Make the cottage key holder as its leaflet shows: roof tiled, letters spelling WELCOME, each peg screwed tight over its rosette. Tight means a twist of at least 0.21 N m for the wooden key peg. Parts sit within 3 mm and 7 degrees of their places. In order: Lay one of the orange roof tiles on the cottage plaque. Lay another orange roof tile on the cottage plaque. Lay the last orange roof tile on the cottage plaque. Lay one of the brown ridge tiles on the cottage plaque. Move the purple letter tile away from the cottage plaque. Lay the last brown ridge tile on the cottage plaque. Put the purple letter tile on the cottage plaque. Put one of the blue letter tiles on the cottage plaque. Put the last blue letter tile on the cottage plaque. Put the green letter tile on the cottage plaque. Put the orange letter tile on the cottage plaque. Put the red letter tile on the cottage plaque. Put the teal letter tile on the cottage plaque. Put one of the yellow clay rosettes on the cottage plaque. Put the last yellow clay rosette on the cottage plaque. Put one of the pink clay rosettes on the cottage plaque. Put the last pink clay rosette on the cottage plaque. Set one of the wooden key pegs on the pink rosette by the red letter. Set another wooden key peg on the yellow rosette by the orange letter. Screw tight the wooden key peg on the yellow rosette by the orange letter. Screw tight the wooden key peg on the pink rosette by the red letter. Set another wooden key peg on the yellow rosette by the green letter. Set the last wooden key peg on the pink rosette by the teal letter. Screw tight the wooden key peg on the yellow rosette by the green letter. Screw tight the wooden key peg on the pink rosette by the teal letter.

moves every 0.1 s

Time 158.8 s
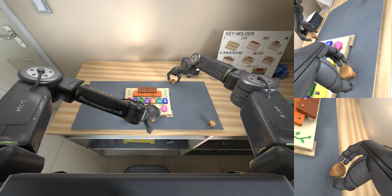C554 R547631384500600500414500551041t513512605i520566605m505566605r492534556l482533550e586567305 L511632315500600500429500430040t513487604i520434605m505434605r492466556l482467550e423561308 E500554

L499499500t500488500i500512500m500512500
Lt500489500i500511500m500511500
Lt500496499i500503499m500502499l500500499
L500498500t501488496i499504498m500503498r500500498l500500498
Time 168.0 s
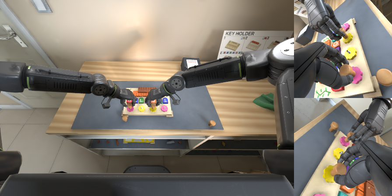C554 R512624331500600500401500513020t511523604i520556605m506556605r491536547l482535543e591539305 L479624331499600500404499474020t514476604i521443606m505443604r491464547l482465542e401542296 E500554

R499500498500520500500 L501500499500520499500m500507498
R500500498500515500500e470464504 L501499498500516499500
R500500497500513500500e477474503 L500499498500515500500
R499500495499518500500e510511498 L500499498500519500500
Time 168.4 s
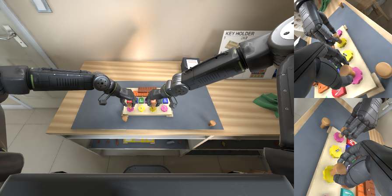C554 R512624331500600500405500530020t512523604i520556604m505556605r491536547l482535543e583528305 L480624331500600500400500492020t514477604i521444605m504444605r491464547l482465542e400547296 E500554

R499500496499528500500e538548493 L500500499500529500500
R500500498500543500500e542567491 L501499499500543500500
R502499501501557500500 L501499499500556500500
R502499502502568500500e506557501 L501499499500565499500e541515527
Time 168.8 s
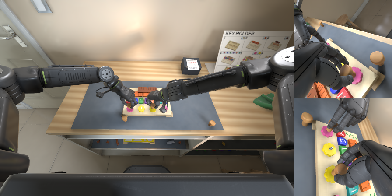C554 R511624330501600498428502570020t512524604i520555604m505557605r491536547l482535543e594544303 L479624331499600500408499539020t514477604i521444605m504444605r491464547l482465542e404553299 E500554

R502499502502573500500e480538511 L501499499499571499500e550505530
R502499501502563500500e468518516 L501499499499561499500e550495528
R501499500502541500500 L501499499500540500500
hold
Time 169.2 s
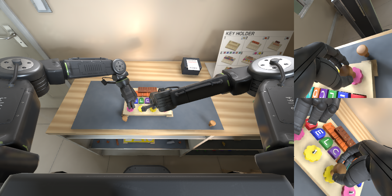C554 R512624330500600499481501598020t514523605i520555604m505556605r491536547l482535543e588553307 L480624331501600500446501584020t514477604i521445605m504444605r491464547l482465542e418553307 E500554

R501499499
Lt499487496i499505498m501505498
Rt499510497i499496500m500495499r500501500
R501499499500499500500t499508498m500496499 Lt499491498i499504499m500504499
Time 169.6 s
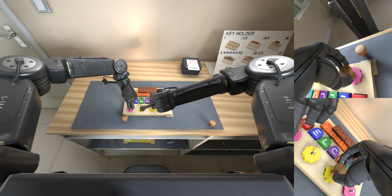C554 R511624330500600500486500599021t514523605i520556605m505556605r491536547l482535543e586553307 L480624331500600500450500587021t513477604i521445605m505444605r491464547l482465542e419552308 E500554

R501499499500495500500t500503500i500499500m500499500r500500499 L501499498500495501500t500497499i500501500m500502499
R502500499500488500500t501500500i500500499m500500499r500499500 L501499498500488501500t501501500i500499500m499500500
R502500499500470500500t500499500i500501499m500501500e518488492 L501499499500470501500t501501500i500499500m500499500e480497490
R501500499500453500500t499499500i500502500m500502500 L500499499500453500500t501501500i500498500m500498500
